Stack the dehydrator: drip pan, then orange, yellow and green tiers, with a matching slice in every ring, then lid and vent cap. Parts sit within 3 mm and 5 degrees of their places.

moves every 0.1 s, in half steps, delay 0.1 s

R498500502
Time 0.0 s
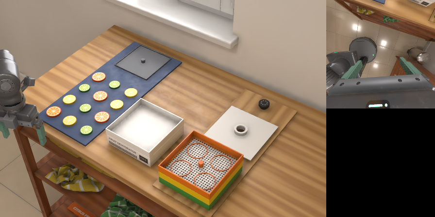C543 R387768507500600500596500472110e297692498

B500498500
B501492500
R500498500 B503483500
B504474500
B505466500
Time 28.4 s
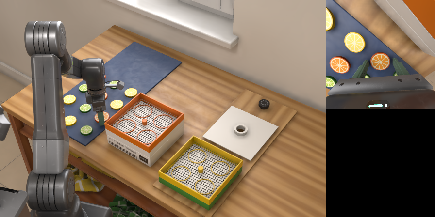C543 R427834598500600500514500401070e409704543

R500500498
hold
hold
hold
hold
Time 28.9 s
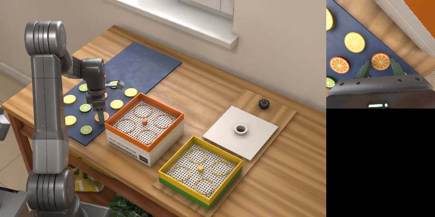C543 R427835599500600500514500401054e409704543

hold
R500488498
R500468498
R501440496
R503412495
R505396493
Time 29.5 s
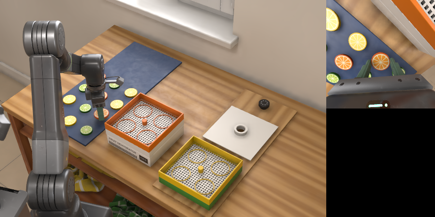C543 R427825598500600500514500401054e409698535

R508392491
R518404479
R534426462
R552454443
R565480427
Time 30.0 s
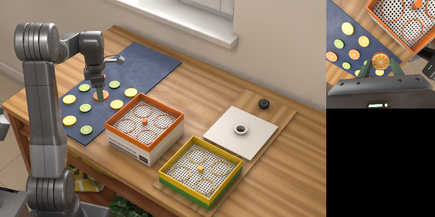C543 R433801592499600500514500401054e411690517

R571496418
R571502418
R563522429498502498500
R547556446
R527574469
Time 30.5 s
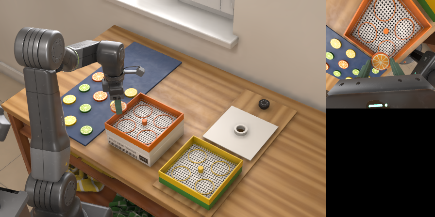C543 R451803572500600500513500401054e416687510

R511568488
R503546496
R498526500
R498512498
R498502498
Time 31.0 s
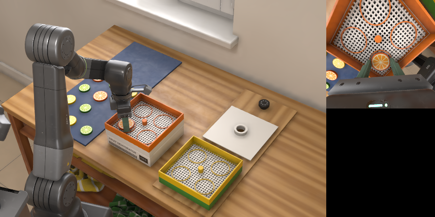C543 R453817569500600499513499401054e419690517

hold
hold
hold
R500498500500500500516
hold
hold
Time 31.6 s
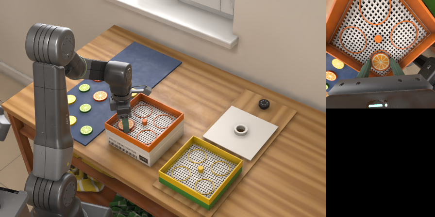C543 R454817569500600499513499401054e419690517

hold
hold
hold
R498490498
R498472498
R497448504
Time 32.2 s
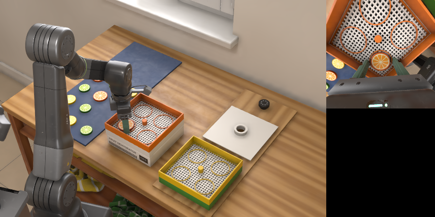C543 R453815569500600499513499401070e419689515

R491426513
R481428535
R466454560
R455482581500498500500
R453496591
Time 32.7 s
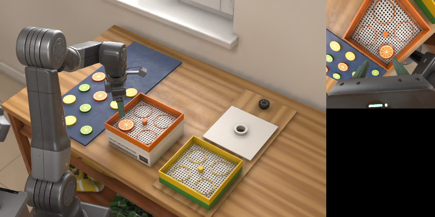C543 R447800582500600500513500401070e415688514

R453500591
R452502588
R452512586
R455526583502500500500
R458540579
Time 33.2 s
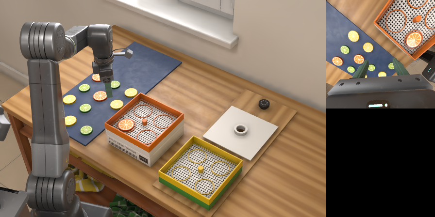C543 R435802605500600499514499401070e411696531

R461550574
R462558570
R464562568
R468566557
R478572538
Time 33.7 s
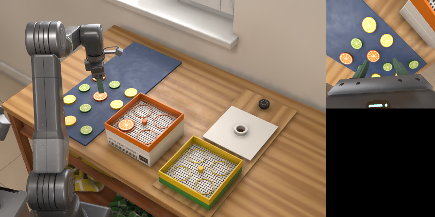C543 R425818625500600499514499401070e407710551

R488564520
R496546507
R500524500
R503510496
hold
